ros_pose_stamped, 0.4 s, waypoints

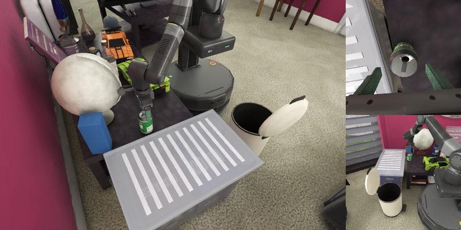R 392 -591 486, 0 0 -100, -100 9 0, 87. Camera 998 -785 1137, -59 34 -73, 48 88 2
pose: {position: {x: 0.3917, y: -0.5912, z: 0.4861}, orientation: {x: 0.675, y: -0.738, z: -0.002, w: 0.001}}
gripper: {position: 0.0866}

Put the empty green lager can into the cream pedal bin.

pose: {position: {x: 0.3912, y: -0.5916, z: 0.4457}, orientation: {x: 0.675, y: -0.738, z: -0.002, w: 0.001}}
